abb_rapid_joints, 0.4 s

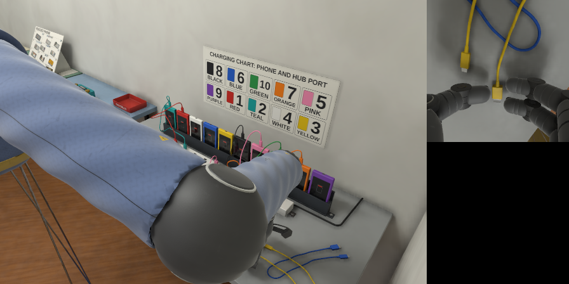R joints 47 78 -77 102 -60 -8 -94, 549 -590 868, 2 12 -99, -92 -38 -7, 18, tips 0 -21 159, 15 19 160, -15 19 160. Torso joints 913. Base. Camera 39 -950 1661, 58 61 -54, 73 -69 1
MoveAbsJ [47.5,77.9,-76.9,101.9,-59.7,-7.8,-93.7], vmax, fine, tool0;
g_MoveTo 18.2;
Set_thumb [0.0,-21.4,158.9];
Set_index [15.2,19.3,160.1];
Set_middle [-15.2,19.3,160.1];
Set_torso [913.4];
Set_base [0.0,0.0,0.0];

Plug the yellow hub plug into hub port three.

MoveAbsJ [47.5,77.1,-77.1,101.1,-60.0,-8.2,-95.7], vmax, fine, tool0;
g_MoveTo 18.0;
Set_thumb [0.0,-21.3,158.9];
Set_index [15.2,18.7,160.0];
Set_middle [-15.2,18.6,160.1];
